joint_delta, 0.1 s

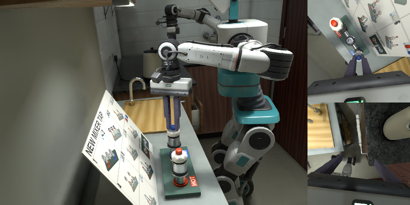R joints 120 53 -97 109 -67 100 -123, 399 -242 1069, 0 0 -100, 0 -100 0, 128. L joints 79 102 -68 106 95 -99 84, 305 538 977, 1 1 -100, 98 -20 1, 18. Torso joints 342. Base. Camera 188 1274 1367, 22 -90 -37, -98 -20 -9

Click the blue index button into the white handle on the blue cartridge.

R502499501498502502500500 L499498502498502495500491 T499 B500500500
